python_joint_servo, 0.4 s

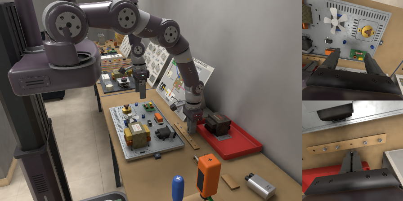R joints -10 88 11 55 0 25 10, 515 -108 -6, 1 0 -100, -1 100 0, 8. L joints -16 22 71 80 2 8 15, 336 107 123, 0 0 -100, 0 100 0, 75. Torso joints 921. Base. Camera 92 -836 568, 27 85 -45, 95 -32 -3
right.servo_j([-0.176, 1.545, 0.191, 0.961, -0.004, 0.429, 0.172])
right.gripper.move(0.008)
left.servo_j([-0.286, 0.377, 1.235, 1.397, 0.026, 0.134, 0.263])
left.gripper.move(0.075)
torso.move(0.921)
base.move(0.000, 0.000, 0.000)

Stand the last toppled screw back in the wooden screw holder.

right.servo_j([-0.179, 1.518, 0.204, 0.988, -0.005, 0.420, 0.176])
right.gripper.move(0.007)
left.servo_j([-0.287, 0.374, 1.236, 1.399, 0.026, 0.132, 0.264])
